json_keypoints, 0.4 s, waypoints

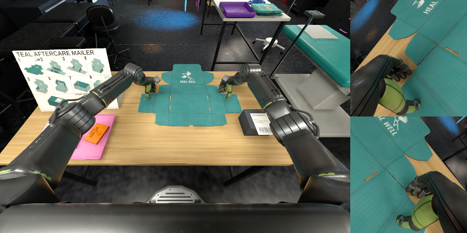R 658 -293 820, -13 -3 -99, 96 25 -13, 53, tips 15 13 125, 21 81 126, 4 81 126, -12 82 122, -28 84 109. L 658 143 819, -11 3 -99, -96 27 12, 55, tips 15 -12 124, 22 -83 126, 4 -82 126, -13 -82 121, -27 -84 109. Base. Head 0 54. Camera 96 -2 1379, 58 0 -81, 0 -100 0
{"right": {"points": [673.2, -288.7, 938.5, 622.5, -301.7, 824.5, 692.6, -283.4, 814.7], "thumb": [15.1, 12.9, 124.6], "index": [21.0, 80.9, 125.9], "middle": [4.0, 81.2, 125.8], "ring": [-12.5, 81.7, 121.5], "little": [-27.7, 83.7, 109.2]}, "left": {"points": [671.6, 138.8, 938.2, 621.9, 152.6, 823.4, 693.9, 132.4, 814.5], "thumb": [14.9, -12.2, 124.1], "index": [22.2, -83.3, 125.7], "middle": [4.2, -81.9, 125.7], "ring": [-12.8, -82.4, 121.4], "little": [-27.2, -83.9, 109.1]}, "base": [0.0, 0.0, 0.000], "head": [-0.001, 0.948]}

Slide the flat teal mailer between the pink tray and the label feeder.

{"right": {"points": [662.0, -233.2, 938.1, 610.3, -246.5, 824.5, 680.7, -228.0, 814.1], "thumb": [14.7, 12.8, 124.5], "index": [21.5, 81.3, 126.0], "middle": [4.0, 81.3, 125.0], "ring": [-12.5, 81.8, 121.5], "little": [-27.8, 84.3, 109.0]}, "left": {"points": [660.6, 190.6, 933.5, 609.7, 204.7, 819.6, 680.3, 185.2, 809.6], "thumb": [15.0, -12.1, 124.1], "index": [21.2, -80.3, 125.7], "middle": [4.1, -81.9, 125.9], "ring": [-12.9, -82.2, 121.3], "little": [-27.1, -83.8, 109.1]}, "base": [-0.1, 0.0, 0.000], "head": [0.000, 0.948]}
